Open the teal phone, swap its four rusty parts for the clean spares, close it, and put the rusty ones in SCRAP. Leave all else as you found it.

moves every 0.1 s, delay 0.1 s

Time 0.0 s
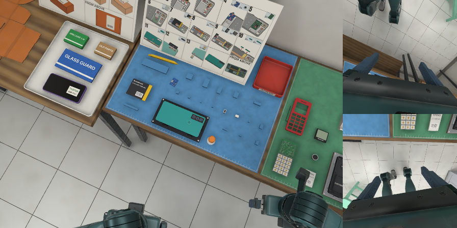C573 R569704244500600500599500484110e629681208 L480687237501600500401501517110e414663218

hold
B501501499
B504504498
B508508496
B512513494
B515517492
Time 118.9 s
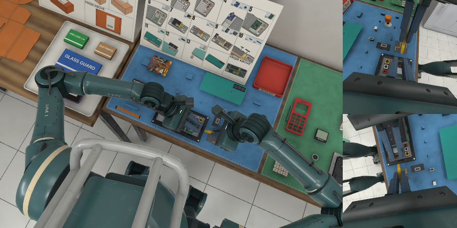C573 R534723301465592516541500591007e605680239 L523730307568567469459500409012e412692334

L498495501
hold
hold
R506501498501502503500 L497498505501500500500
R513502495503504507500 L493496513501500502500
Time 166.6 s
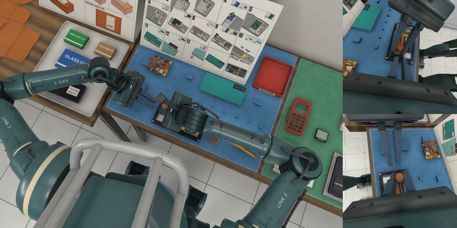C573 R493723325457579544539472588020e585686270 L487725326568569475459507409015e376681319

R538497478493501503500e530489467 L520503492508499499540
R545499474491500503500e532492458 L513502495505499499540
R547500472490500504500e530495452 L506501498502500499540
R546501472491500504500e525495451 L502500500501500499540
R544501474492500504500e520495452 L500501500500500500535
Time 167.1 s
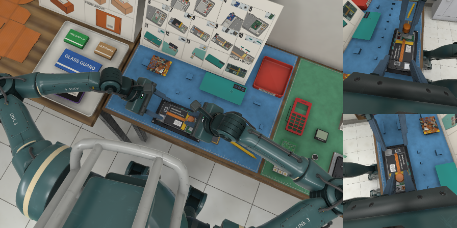C573 R516721312453582533541488590020e600681250 L495725323570570482460517410060e382683323

R540502476492500503500e515495457
R531507481494500503500
R520513488496500502500
R510514494
R503513498
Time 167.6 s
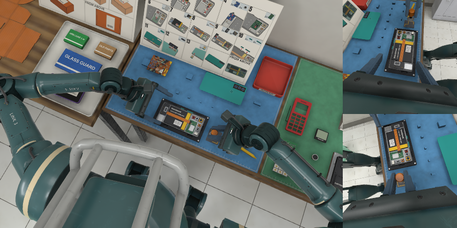C573 R533725302448582524541500591020e608680229 L495726323570570482460517410090e382683323

R500509500
hold
hold
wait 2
R500501501499499500500
R501504501499499499500
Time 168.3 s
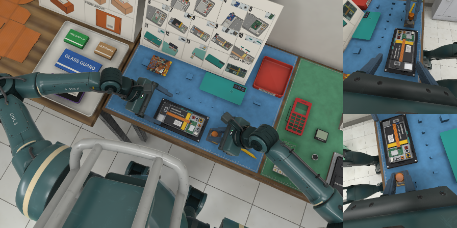C573 R533728301448582524541500591020e608681229 L495726323570570482460517410090e382683323

R502505501499499498500
R502505500
R501504500500499499500
R500504500
R499504500
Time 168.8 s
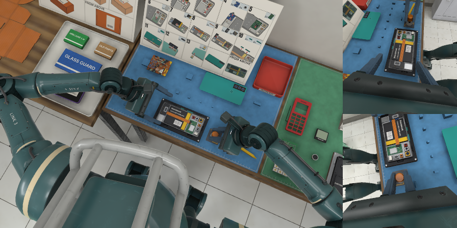C573 R534730302450584522539500592020e607682230 L495726323570570482460517410090e382683323

R500504500
R500500500
hold
hold
hold
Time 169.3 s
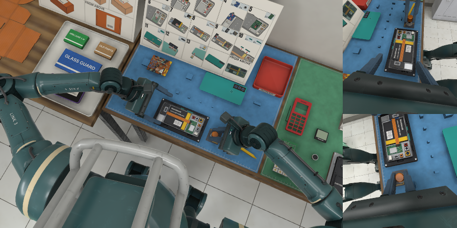C573 R534730302450584522539500592020e607682230 L495726323570570482460517410090e382683323

hold
hold
R499490500 L500505499
R498480501 L500510498
R490479505 L501510500
R481486508500501500500 L502507503
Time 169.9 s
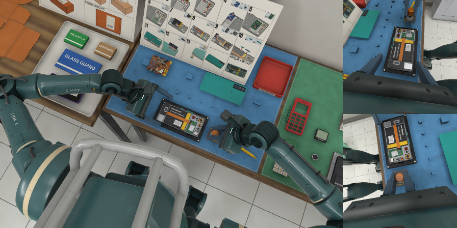C573 R533725302450584522539500592020e607681231 L495728322569570482460517410090e382684323

R473493512 L503504505
R469497513500501501500 L502501505
R472500511 L501500504
R478502509
R488505505
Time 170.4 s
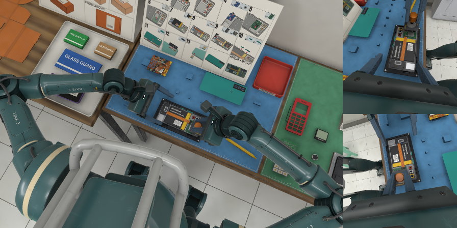C573 R518722308450584522540500591020e603682245 L496730323569570481459516410091e384685324

R495508502e498501504
R499506501
hold
R501501500
hold
hold
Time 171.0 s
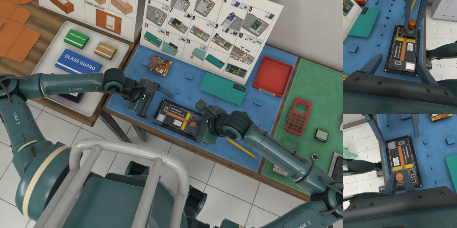C573 R516725309450583522541500591020e601683248 L496730323569570481459516410091e384685324

hold
R501502500500501501500
R502504499
R501504499501501501500 L501499503
R500504500
R500503500
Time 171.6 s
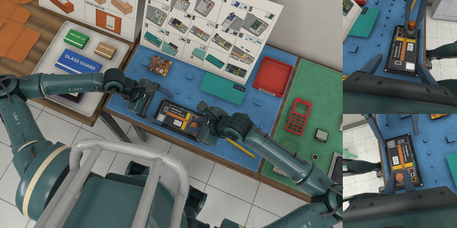C573 R516726309449583523541500591020e602684246 L496730323569570481459516410091e384685324

R501504500
R501505500
R501506500
R501508500
R501509500498500500500
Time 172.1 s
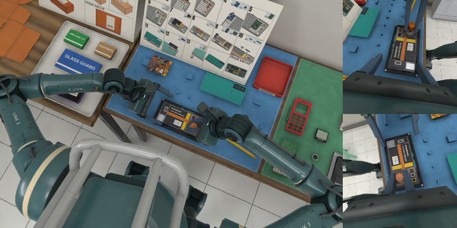C573 R516727309448582524542499591020e602684246 L496730323569570481459516410091e384685324

R501509501493500501500
R501509501489500503500
R502508502487500504500
R502508501486500505500
R502508502486500505500
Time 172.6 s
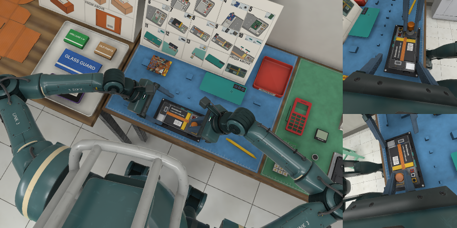C573 R516727309444581514541512590020e601685248 L496730323569570482459517410091e384685324

R502508502488500504500
R502508501493500502500
hold
R501509500
hold
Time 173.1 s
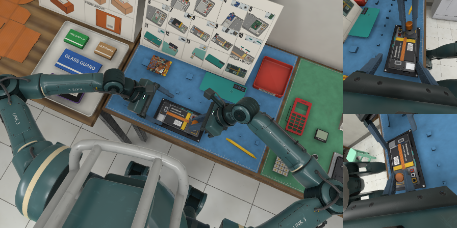C573 R517726310438578502539529588020e599686250 L496730323569570482459517410091e384685324

R501507500
R501499500 L499498500
R503490502499501498500 L496496497
R509487511502500498500 L493491498
R515490521504500497500e499490506 L491489501
R523495530506500496500e498491507 L492490502
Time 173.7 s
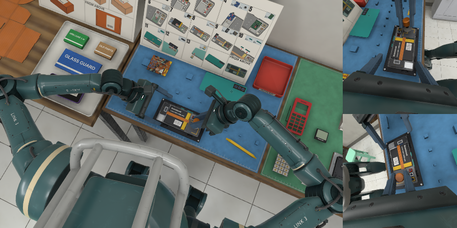C573 R519723312439579503540527588020e599685251 L494728323570570482460517410090e382684323

R528499536509500496500e497495507 L493493502499500500500
R530500539510500496500 L488496505496500501500
R531500540509500495500 L482497509493501501500
R528500537509500495500 L479497510491501501500
R525501533508501496500 L479497509490501501500
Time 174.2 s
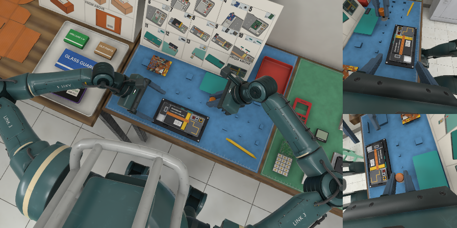C573 R533722331445582515541511591020e597682256 L487724325569569478459512409090e377681319

R519506524506501498500 L484498507492501501500
R512509516504500499500 L490499505495501500500
R506511507502500499500 L495499502498500500500
R502510502 L498500501
R500507500
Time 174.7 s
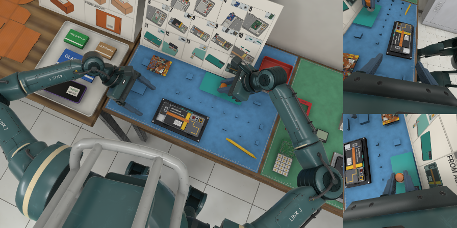C573 R542725343449583523541501591020e594684259 L480723329568567469458500409090e374680316

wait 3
R500500500
hold
hold
R500501500
R500502501
R500503502
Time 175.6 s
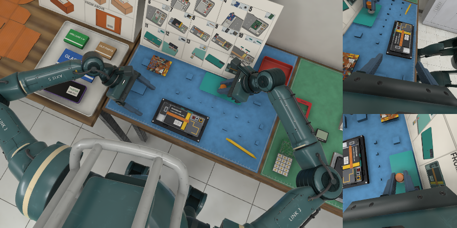C573 R542727343449583523541500591020e594685259 L480723329568567470459500409090e374680316

R500503501
R500504500e501498499
R500504500
R501503500
R500503500
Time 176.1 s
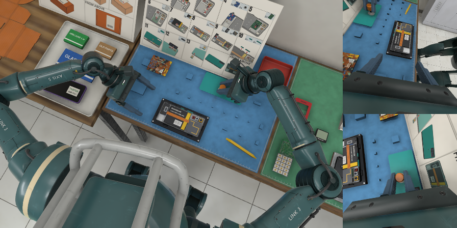C573 R542728344449583523541500591020e594685259 L480723329568567470459500409090e374680316

R500504500
R500500500
hold
hold
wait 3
R499490499
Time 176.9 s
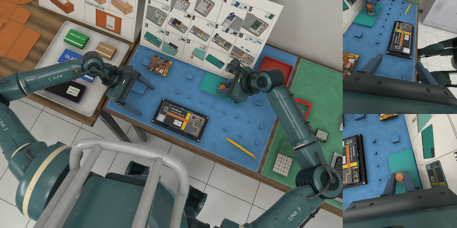C573 R542729344449583523541500591020e594685259 L480723329568567470459500409090e374680316

R497481497
R488484491
R477492483
R468497476501500500500
R462499471e505498493
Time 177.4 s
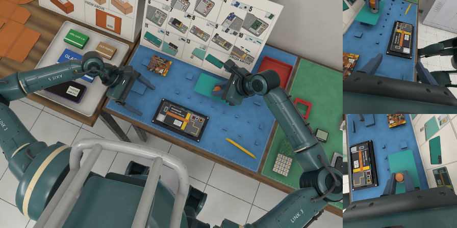C573 R535722338449583523542500591020e596682258 L480723329568567469459500409090e374680316

R459499469
R459498469
R460499470
R463500473
R469500477500500501500
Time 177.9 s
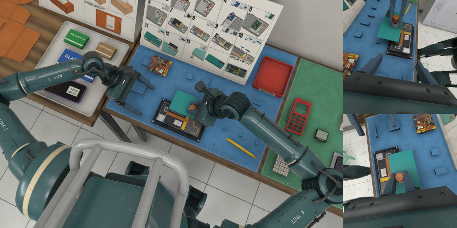C573 R515722323449583524542499591020e597682256 L480723329568567469459500409090e374680316

R476500482e496499506
R485503489
R494506496
R498505499
R500502499
